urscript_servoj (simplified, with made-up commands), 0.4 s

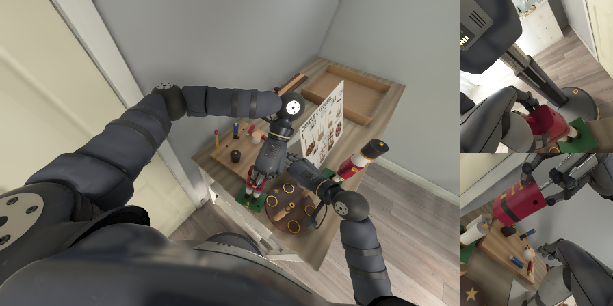R joints -9 24 -12 131 40 -56 -40, 434 -118 171, 48 11 -87, 44 83 35, 96, tips 15 -12 123, 21 106 124, 4 106 125, -13 107 122, -28 104 102. L joints 79 11 -87 92 117 -101 -102, 356 -4 247, -2 0 -100, 99 -12 -2, 39, tips 17 -19 124, 24 -73 125, 8 -73 125, -10 -43 56, -22 -42 51. Torso joints 797. Base. Head 17 56. Camera 118 21 697, 53 16 -83, 29 -96 0
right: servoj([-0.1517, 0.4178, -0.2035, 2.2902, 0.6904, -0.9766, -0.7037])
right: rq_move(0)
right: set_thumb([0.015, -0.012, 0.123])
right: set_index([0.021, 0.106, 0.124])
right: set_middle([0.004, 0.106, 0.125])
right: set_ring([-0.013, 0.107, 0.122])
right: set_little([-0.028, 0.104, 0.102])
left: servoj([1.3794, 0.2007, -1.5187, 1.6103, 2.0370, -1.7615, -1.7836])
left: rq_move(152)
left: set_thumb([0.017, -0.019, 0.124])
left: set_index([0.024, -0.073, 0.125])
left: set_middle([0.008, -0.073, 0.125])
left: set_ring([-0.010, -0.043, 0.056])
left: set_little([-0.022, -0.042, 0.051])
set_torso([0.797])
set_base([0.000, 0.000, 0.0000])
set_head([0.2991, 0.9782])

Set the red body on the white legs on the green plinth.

right: servoj([-0.1522, 0.4179, -0.2032, 2.2916, 0.6904, -0.9773, -0.7031])
left: servoj([1.3748, 0.1893, -1.5646, 1.6181, 2.0027, -1.7363, -1.8417])
left: rq_move(191)
left: set_thumb([0.021, -0.061, 0.108])
left: set_index([0.021, -0.051, 0.118])
left: set_middle([0.006, -0.051, 0.116])
left: set_ring([-0.011, -0.043, 0.055])
set_base([0.000, 0.000, 0.0002])
